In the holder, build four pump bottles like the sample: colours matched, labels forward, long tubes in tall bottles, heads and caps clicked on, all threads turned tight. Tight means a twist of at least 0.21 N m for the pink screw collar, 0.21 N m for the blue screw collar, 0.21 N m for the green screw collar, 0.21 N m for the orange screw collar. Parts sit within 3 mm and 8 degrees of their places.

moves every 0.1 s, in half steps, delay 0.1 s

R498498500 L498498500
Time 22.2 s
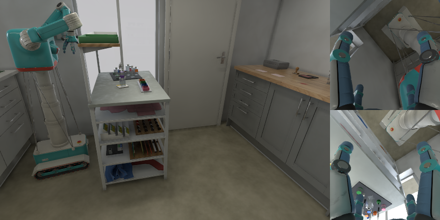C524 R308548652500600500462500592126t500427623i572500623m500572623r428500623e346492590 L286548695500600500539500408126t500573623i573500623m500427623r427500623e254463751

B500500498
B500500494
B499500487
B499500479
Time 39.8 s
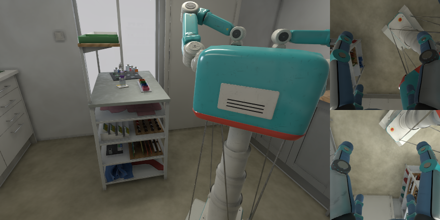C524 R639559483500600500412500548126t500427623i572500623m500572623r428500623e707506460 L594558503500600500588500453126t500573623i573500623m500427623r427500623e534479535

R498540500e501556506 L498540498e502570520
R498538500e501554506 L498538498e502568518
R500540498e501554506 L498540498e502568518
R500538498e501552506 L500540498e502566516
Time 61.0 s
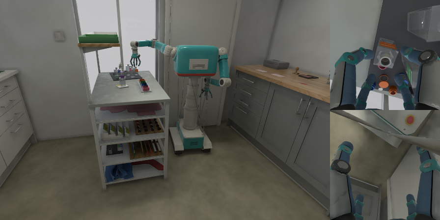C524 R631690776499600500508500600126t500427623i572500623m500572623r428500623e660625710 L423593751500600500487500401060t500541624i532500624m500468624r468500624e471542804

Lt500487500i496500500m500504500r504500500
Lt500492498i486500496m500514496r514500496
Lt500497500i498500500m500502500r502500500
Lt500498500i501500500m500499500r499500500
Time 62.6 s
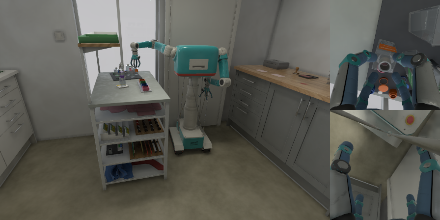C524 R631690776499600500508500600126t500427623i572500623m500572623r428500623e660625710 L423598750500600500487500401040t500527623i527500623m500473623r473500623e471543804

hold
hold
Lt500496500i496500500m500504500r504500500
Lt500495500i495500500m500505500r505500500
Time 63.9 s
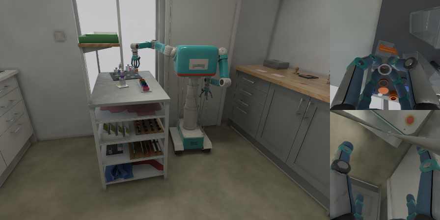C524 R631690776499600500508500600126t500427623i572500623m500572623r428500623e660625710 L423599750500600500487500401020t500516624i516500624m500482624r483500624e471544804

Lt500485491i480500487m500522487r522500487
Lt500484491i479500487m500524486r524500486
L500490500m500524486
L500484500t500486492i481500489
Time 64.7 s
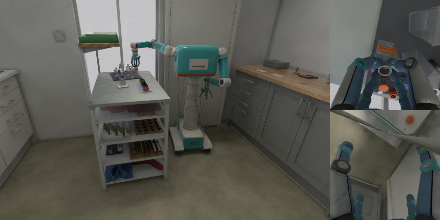C524 R631690776499600500508500600126t500427623i572500623m500572623r428500623e660625710 L423597750500600500487500401017t500513622i514500622m500483623r484500623e471543804

L505478490500494500500
L512456479500488500500
L524446458502476500500
L536446437502462500500i481499489m499524485r524499485
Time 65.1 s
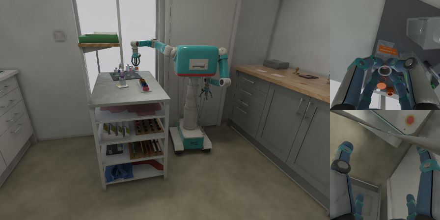C524 R631690776499600500508500600126t500427623i572500623m500572623r428500623e660625710 L425591747500600500493500400017t500513622i514500622m500483623r484500623e470541804

L542456418500452498500i481499489m499524485r524499485
L545470406498444498500i482499490m499524486r524499486
L546484398498440500500i481499489m498523486r523499486
L544494396496440504500i481499489m498523486r523499486
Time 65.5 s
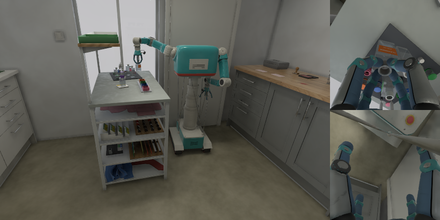C524 R631690776499600500508500600126t500427623i572500623m500572623r428500623e660625710 L434583729500600500531500405017t500513622i514500622m500483623r484500623e463537797

L542502394493440505500i482499490m498523487r524499486
L538506393491440507500i482499489m498523486r524499485
L534510393489440511500i482499489m498523486r524499485
L532514395489440513500i482498490m498523487r524499486
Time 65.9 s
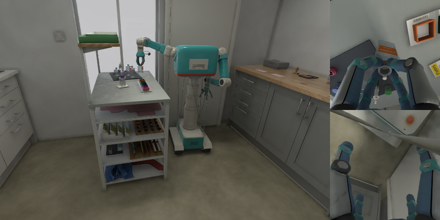C524 R631690776499600500508500600126t500427623i572500623m500572623r428500623e660625710 L442584706496600495570499428017t500513622i514500622m500483623r484500623e450536783

L530516398489442515500i482498489m498523486r523498486
L527516408488446517500i482498490m498523486r523498486
L521514428490458515500t499487493i482498490m498523486r524498486
L515510451495472510500i482498490m498524486r524498486
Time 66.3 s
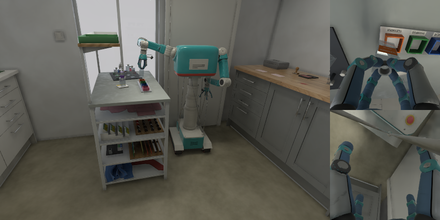C524 R631690776499600500508500600126t500427623i572500623m500572623r428500623e660625710 L449588683488598483594505466017t500513622i514500622m500483623r484500623e440536763

L508504475497486506500t499487493i482498490m497524486r524498486
Li482498490m497524486r524498486
Li482498490m497524486r524498486
Lt499487493i482498490m497524486r524498486
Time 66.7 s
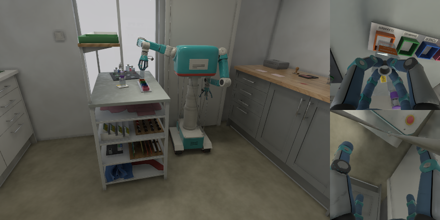C524 R631690776499600500508500600126t500427623i572500623m500572623r428500623e660625710 L450589680487597481596508472017t500514622i514500622m500483623r484500623e439536760

Lt499487493i482498490m497524486r524498486
Lt499487493i482498490m497524486r524498486
Lt499487493i482498490m497524486r524498486
L498498502t499487493i482498490m497524486r524498486
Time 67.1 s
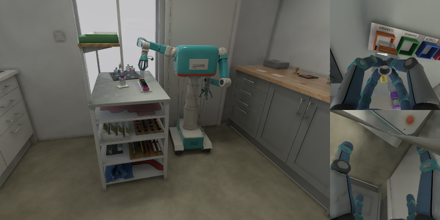C524 R631690776499600500508500600126t500427623i572500623m500572623r428500623e660625710 L450589680487597481596508471017t500514622i514500622m500483623r484500623e439536760

Lt499487493i482498490m497524486r524498486
Lt499487493i482498490m497524486r524498486
Lt499487493i482498490m497524486r524498486
Lt499487493i482498490m497524486r524498486
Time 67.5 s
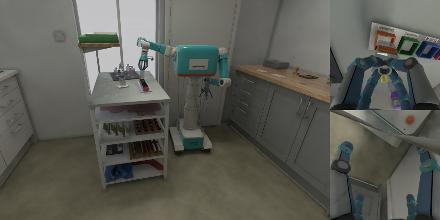C524 R631690776499600500508500600126t500427623i572500623m500572623r428500623e660625710 L450589680487597481595508471017t500514622i514500622m500483623r484500623e439536760

L502500498t499487493i482497490m497524486r524498485
L502502498500498498500t499487493i483497490m497524486r524498485
L502506498t499487493i483497491m497524486r524498486
L502512500t499487493i483497491m497524486r524498486
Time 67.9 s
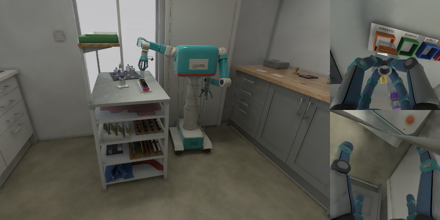C524 R631690776499600500508500600126t500427623i572500623m500572623r428500623e660625710 L450590680488597481596507472017t500514622i514500622m500483623r484500623e439536760

L504512504t499487493i483497490m496524485r524497485
L505504511t499487493i483497490m496524485r524497485
L503500506504500496500t499487493i483497490m496524485r524497485
L497500494515500491500t499487493i483497490m496524485r524497485
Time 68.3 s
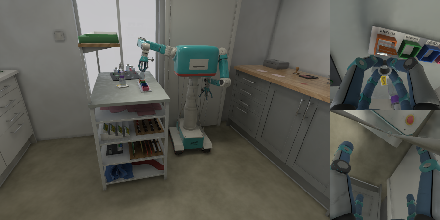C524 R631690776499600500508500600126t500427623i572500623m500572623r428500623e660625710 L451592681488598482596507472017t500514622i514500622m500483623r484500623e439536761

L492504483521500490500t499487493i483497491m496524486r524497486
L490506481523500488500t499487493i483497490m496524485r524497485
L491508485517500490500t499487493i483497490m496524485r524497485
L493512489t499487493i483497490m496524485r524497485
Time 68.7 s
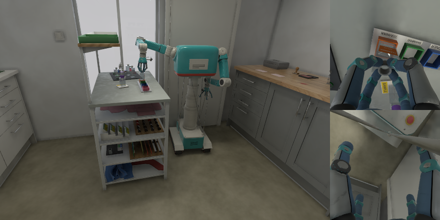C524 R631690776499600500508500600126t500427623i572500623m500572623r428500623e660625710 L449594678497600497596502473017t500514622i514500622m500483623r484500623e437534751

L495510493t499487493i483497490m496524485r524497485
Lt499487493i483497490m496524485r524497485
Lt499487493i483497491m496524485r524497485
Lt499487493i483497491m496524485r524497485
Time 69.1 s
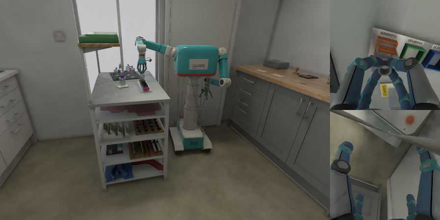C524 R631690776499600500508500600126t500427623i572500623m500572623r428500623e660625710 L449595677497600498596502473017t500514622i514500622m500483623r484500623e437534750

Lt499488493i484497491m496524485r524497485
L500504500t499488493i483497491m496524485r524497485
L500516500t499488493i484497491m496524485r524497485
L500518500t500494497i491498496m498513494r513498494
